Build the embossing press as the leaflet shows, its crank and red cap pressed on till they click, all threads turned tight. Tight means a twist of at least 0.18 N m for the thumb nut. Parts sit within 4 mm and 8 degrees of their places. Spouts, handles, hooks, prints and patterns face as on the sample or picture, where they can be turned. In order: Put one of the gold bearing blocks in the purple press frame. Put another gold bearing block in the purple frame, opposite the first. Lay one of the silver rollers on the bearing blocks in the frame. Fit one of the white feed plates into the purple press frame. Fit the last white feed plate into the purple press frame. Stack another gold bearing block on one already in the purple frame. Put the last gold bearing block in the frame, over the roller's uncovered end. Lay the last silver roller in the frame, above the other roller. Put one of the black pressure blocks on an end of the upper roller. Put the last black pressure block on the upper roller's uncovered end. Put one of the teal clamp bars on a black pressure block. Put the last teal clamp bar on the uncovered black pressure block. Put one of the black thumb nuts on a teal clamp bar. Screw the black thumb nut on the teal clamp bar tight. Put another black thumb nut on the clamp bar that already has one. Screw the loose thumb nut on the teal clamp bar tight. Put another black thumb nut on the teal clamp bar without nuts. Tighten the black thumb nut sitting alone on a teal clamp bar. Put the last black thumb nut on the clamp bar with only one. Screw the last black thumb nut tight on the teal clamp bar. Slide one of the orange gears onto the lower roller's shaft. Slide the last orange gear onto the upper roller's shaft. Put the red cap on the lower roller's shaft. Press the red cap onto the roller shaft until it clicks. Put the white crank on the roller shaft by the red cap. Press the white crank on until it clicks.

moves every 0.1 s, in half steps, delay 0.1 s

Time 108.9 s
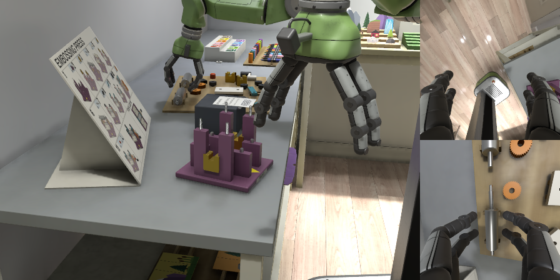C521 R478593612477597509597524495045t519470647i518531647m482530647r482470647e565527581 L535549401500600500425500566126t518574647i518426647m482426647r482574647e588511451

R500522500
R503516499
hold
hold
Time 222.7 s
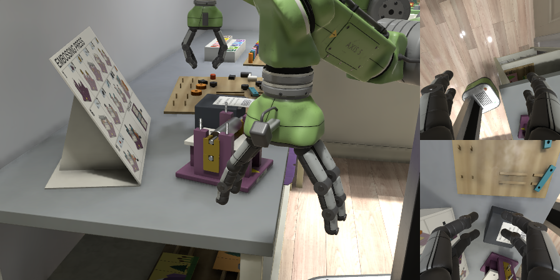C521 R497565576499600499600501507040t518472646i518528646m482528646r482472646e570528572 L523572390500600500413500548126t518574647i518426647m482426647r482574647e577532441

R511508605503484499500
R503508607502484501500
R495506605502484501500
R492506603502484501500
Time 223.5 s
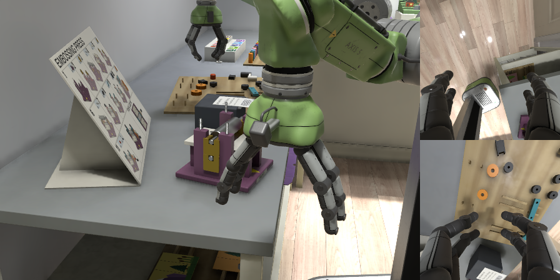C521 R496570624500600499595500532040t518472646i518528646m482528646r482472646e562525590 L523572390500600500413500548126t518574647i518426647m482426647r482574647e577532441

R494540592502486501500
R492544591502486501500
R493546589502486501500
R492544586503486502500
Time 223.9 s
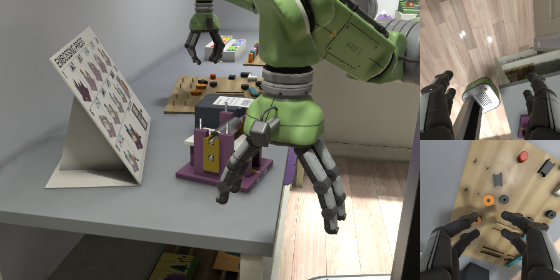C521 R495578642501600498591500541040t518472646i518528646m482528646r482472646e556526601 L523572391500600500413500548126t518574647i518426647m482426647r482574647e577532441

R493540578502488504500
R495528555502492504500
R497516533502494501500
R499508513
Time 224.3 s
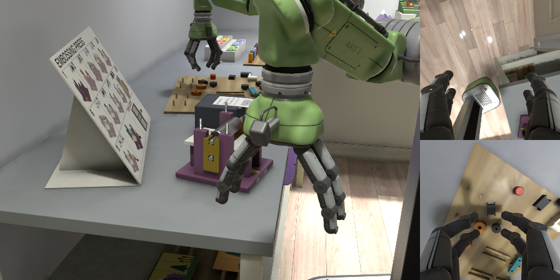C521 R493586657501600499588500548040t518472646i518528646m482528646r482472646e552525609 L523572391500600500413500548126t518574647i518426647m482426647r482574647e577532441

hold
hold
hold
R501498498
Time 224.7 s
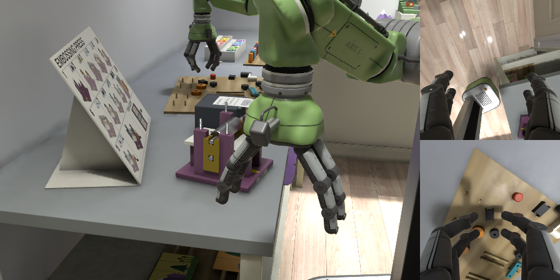C521 R493587658501600499587500549040t518472646i518528646m482528646r482472646e552525609 L523572391500600500413500548126t518574647i518426647m482426647r482574647e577532441

hold
R501498498
R500498496
hold
hold
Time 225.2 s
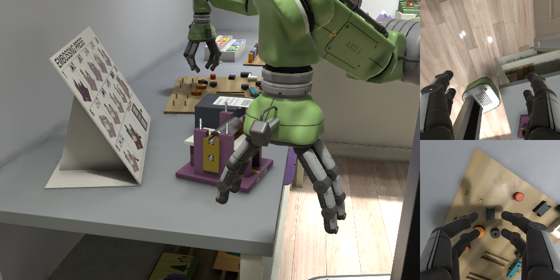C521 R493587658501600499587500549040t518472646i518528646m482528646r482472646e552525609 L523572391500600500413500548126t518574647i518426647m482426647r482574647e577532441

hold
R502502501t500503500i500496500m500496500r500504500
R503508502502500501500i500495499m500494499r500505499
R504522500t500501500i500499500m500498500r500501500
R504534500t500501500i500497500m500497500r500503500
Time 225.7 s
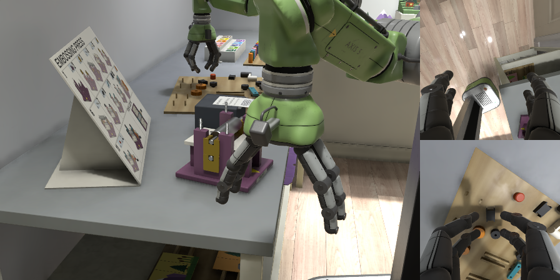C521 R493589658500600500587500549034t518475646i518525646m482524646r482475646e552526609 L523572391500600500413500548126t518574647i518426647m482426647r482574647e577532441

R502540501501500503500t500507499i500490498m500490498r500510498
R502538501t500500501i500499500m500499500r500501500
R503528499t500505499i500492498m500492498r500508498
R503514499t500497501i500505502m500505502r500495502
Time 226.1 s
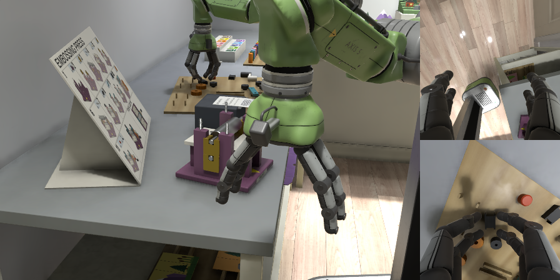C521 R493597658499600500587500549026t518478646i518520645m482520645r482480645e553530609 L523572391500600500413500548126t518574647i518426647m482426647r482574647e577532441

Ri500504501m500505501
R503500499
hold
hold
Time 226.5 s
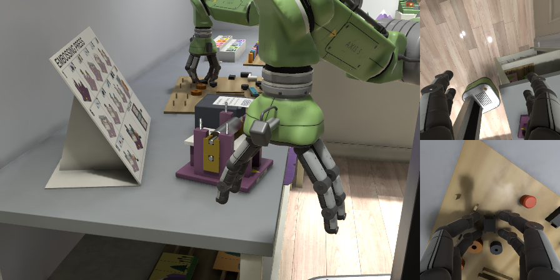C521 R493599658499600500587501549032t518476647i518523646m482524646r482477647e553530609 L523572391500600500413500548126t518574647i518426647m482426647r482574647e577532441

Rt500508500i500496501m500496501r500502500
Rm500497501r500504501
hold
Ri500495500m500496501
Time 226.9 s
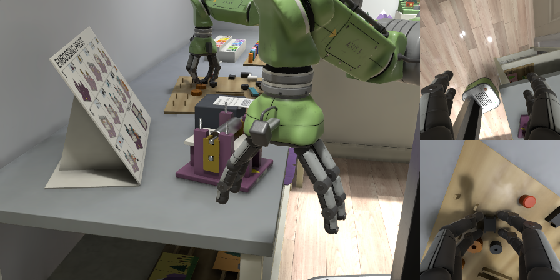C521 R493598658499600500587501549021t518483647i518520647m482522647r482480647e553530609 L523572391500600500413500548126t518574647i518426647m482426647r482574647e577532441

Ri500496499
Rm500495500
Ri500496499m500493499
Ri500494499m500492498
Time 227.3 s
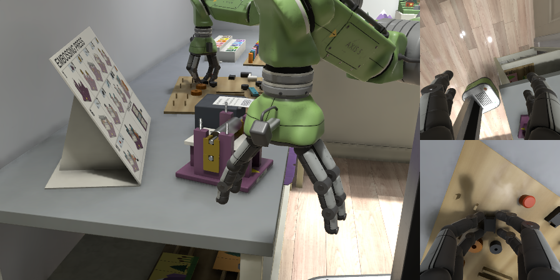C521 R493598658499600500587500549019t518483647i518518647m482518648r482481648e553530609 L523572391500600500413500548126t518574647i518426647m482426647r482574647e577532441

Rt500502499i500493498m500492497
Rt500503499i500493498
Rt500504499m500496498
Rt500505499m500498499
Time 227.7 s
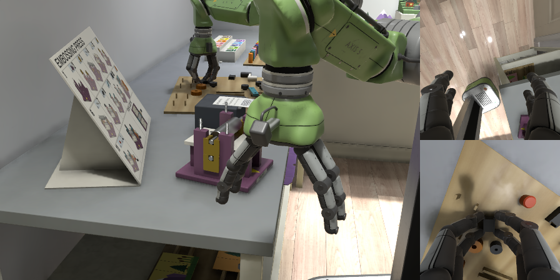C521 R493598658499600500587501549017t518483647i518516647m482515646r482481648e553530609 L523572391500600500413500548126t518574647i518426647m482426647r482574647e577532441

R501498498 L503498499
R501486498 L511498493498496499500
R501468498t500501499i500501500m500502500 L524494487497492501500
R502446489m500503501 L546490474493488503500
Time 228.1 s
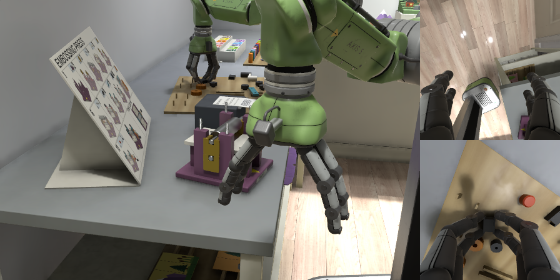C521 R493594658499600500587501549018t518483647i518517647m482516646r482480648e553529609 L526571389499600498411500545126t518574647i518426647m482426647r482574647e578532441

R507430474500498500500t500502498m500503501 L566486460491482504500
R509432450500494500500t500503498i500499499m500501500r500502500 L579484450491478504500
R509440426498490499500i500497499m500499500 L584482446490476505500
R508446409499488497500t500503500i500495498r500501500 L585482448490476505500
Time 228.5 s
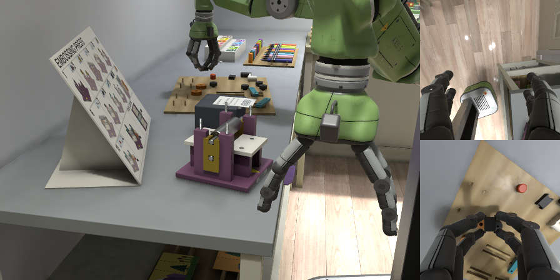C521 R494581648499600500585501552018t518484645i518518647m482518647r482481648e557527602 L541568379497600491405500531126t518574647i518426647m482426647r482574647e586534442

R509450403499488497500 L585482448490476505500
R509454403498488499500 L583484447490476505500
R509456403498488499500 L583482447490476505500
R512462400498488499500 L580482452490476505500
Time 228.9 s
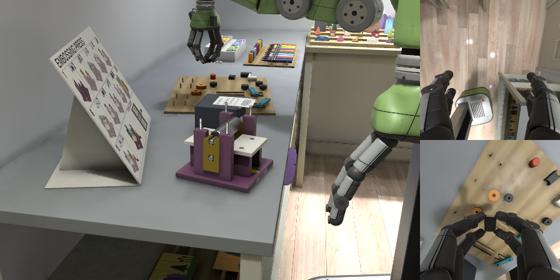C521 R496570624499600501580501561017t518484646i518518646m482517647r482481648e562526590 L561564366494598482401496512126t518574647i518426647m482426647r482574647e593536441

R511472397498488499500 L572484457490478505500
R510480394499486502500 L551488470492486505500
R513486393500486504500 L531492484496492502500
R514490392501486510500 L516498493
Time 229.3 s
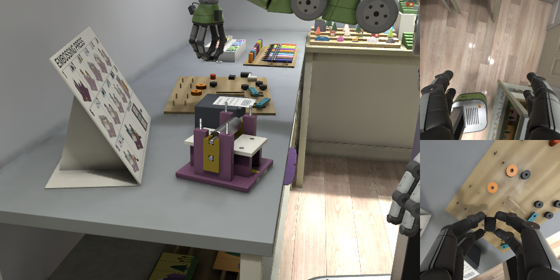C521 R498566604496600501574502567017t518484646i518518646m482517647r482481648e570526579 L571562360493597477400493502126t518574647i518426647m482426647r482574647e597537439

R514490392502488515500 L505500499
R520490393500488516500
R527490397498486511500
R532492400499486506500
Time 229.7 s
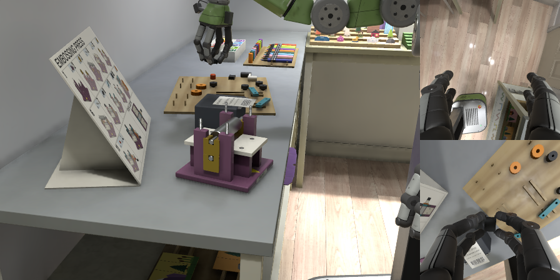C521 R503563578485599502565509575017t518484646i518518646m482517647r482481648e581534571 L571562360493597477400493502126t518574647i518426647m482426647r482574647e597537439

R537492401496486502500
R538492402496488500500
R538490402496488500500
R540490403495486501500
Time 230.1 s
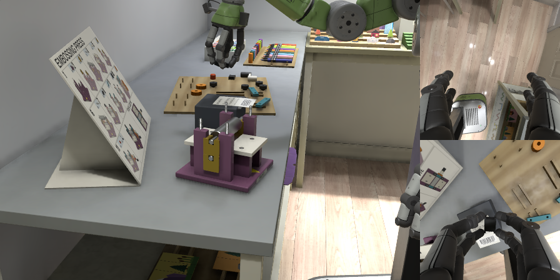C521 R510562559483599499559511580017t518484646i518518646m482517647r482481648e587537567 L571562360493597477400493502126t518574647i518426647m482426647r482574647e597537439

R540490403492486505500
R542492404489486510500
R542492404489486514500
R542494404488486512500
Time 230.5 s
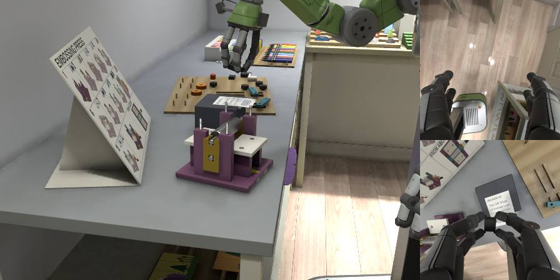C521 R518559538476597492549519585017t518484646i518518646m482517647r482481648e593542565 L571562360493597477400493502126t518574647i518426647m482426647r482574647e597537439

R540496403489486507500
R540498403491486504500
R543500405492486498500
R550500406493486496500e498494485
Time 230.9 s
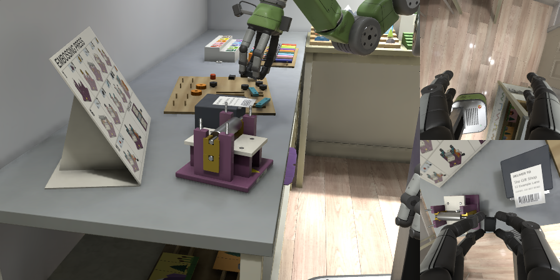C521 R528559514475595483539526588017t518484646i518518646m482517647r482481648e593545562 L571562360493597477400493502126t518574647i518426647m482426647r482574647e597537439

R553500408493488496500e499490483
R548500410497488493500
R535502407501486491500
R513502401506486490500
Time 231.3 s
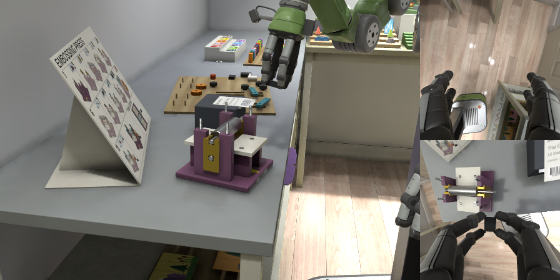C521 R537559496481596481533525591017t518484646i518518646m482517647r482481648e591542556 L571562360493597477400493502126t518574647i518426647m482426647r482574647e597537439

R494502398511488486500
R478500398515488486500
R470500398515488486500
R464500401514488488500
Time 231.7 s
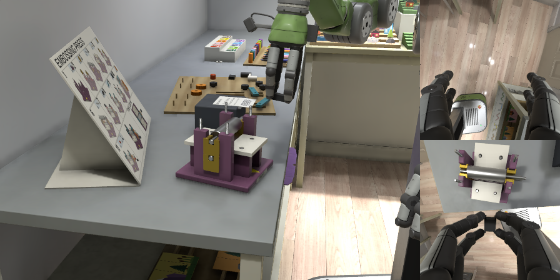C521 R532560471494600493525508596017t518484646i518518646m482517647r482481648e578531536 L571562360493597477400493502126t518574647i518426647m482426647r482574647e597537439

R456498406512488491500
R453498408509488494500
R449498411504488498500
R447498417500490500500
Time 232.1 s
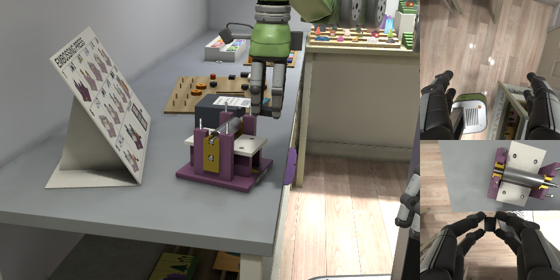C521 R522560451500600501517499599017t518484646i518518646m482517647r482481648e565519514 L571562360493597477400493502126t518574647i518426647m482426647r482574647e597537440

R449498425497492501500
R461496444496494502500
R476496467496496502500
R489498487496498502500
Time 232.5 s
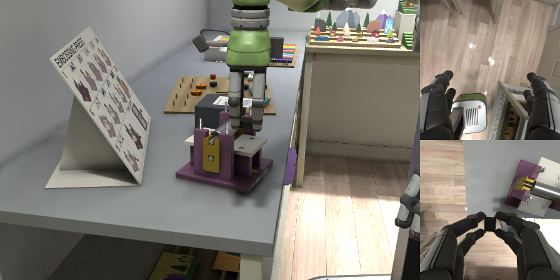C521 R515560440500600501513499599017t518484646i518518646m482517647r482481648e558509503 L571562360493597477400493502126t518574647i518426647m482426647r482574647e597537440

hold
hold
R501498503
hold
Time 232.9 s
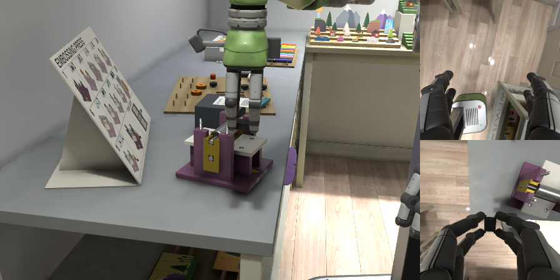C521 R514560439499600500513501599017t518484646i518518646m482517647r482481648e558509503 L571562360493597477400493502126t518574647i518426647m482426647r482574647e597537440

B500500499
B499501491
B497502475
B495503457
B493504445
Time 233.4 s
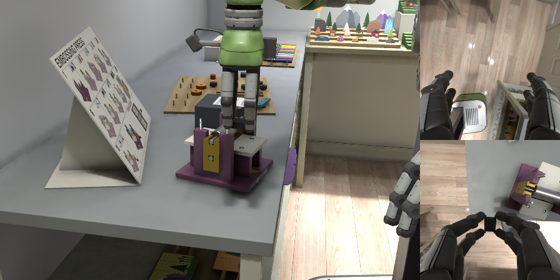C521 R510560447499600500520500598017t518484646i518518646m482517647r482481648e558509507 L561562363491597478401493509126t518574647i518426647m482426647r482574647e593537441

B493505440
B493505442
B495504452
B496503468
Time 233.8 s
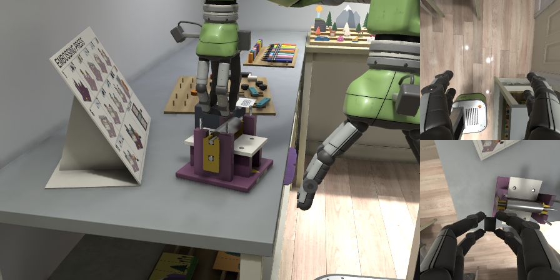C521 R502560465499600500536501593017t518484646i518518646m482517647r482481648e560509517 L539562374488597479404493526126t518574647i518426647m482426647r482574647e583537446

L502498501 B499501486
hold
L502498501499500502500
hold
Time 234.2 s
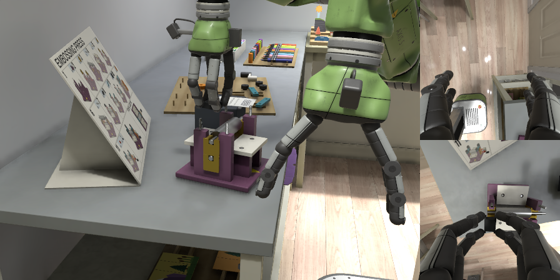C521 R501560468499600500538501592017t518484646i518518646m482517647r482481648e560509518 L535562376487597479404493528126t518574647i518426647m482426647r482574647e581537446

hold
hold
R505502503
R506510506498498499500
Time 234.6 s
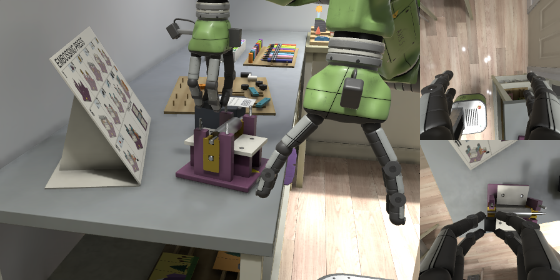C521 R501561468499600500538501592017t518484646i518518646m482517647r482481648e560510518 L535562376487597479404493528126t518574647i518426647m482426647r482574647e581537447

R506524506
R506536506
R504544505
R502542504
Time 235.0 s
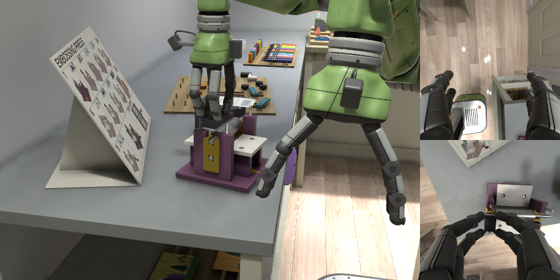C521 R502569469500600499537501593017t518484646i518518646m482517647r482481648e560514519 L535562376487597479404493528126t518574647i518426647m482426647r482574647e581537447

R503536502
R503526502
R503516502
R503510502
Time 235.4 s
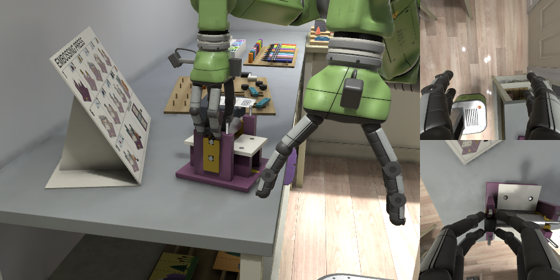C521 R502575469500600499538501593017t518484646i518518646m482517647r482481648e561517520 L535562376487597479404493528126t518574647i518426647m482426647r482574647e581537447

hold
Rt500499500i500498500
Rt500498500i500497500m500499499r500502500
Rm500498499
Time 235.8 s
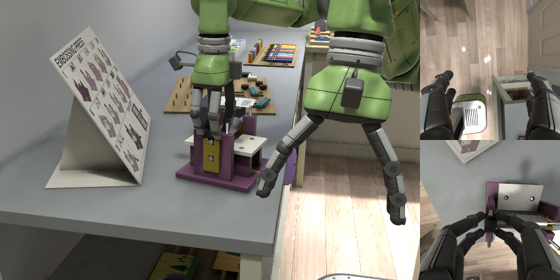C521 R502575469500600499538501593018t518483647i518517647m482517647r482481648e561518520 L535562376487597479404493528126t518574647i518426647m482426647r482574647e581537446

Ri500498500m500499499
Rt500501500i500499500m500500501r500501500
Rt500501500i500501500m500501501r500499500
Rt500499500i500502500m500502501r500498500
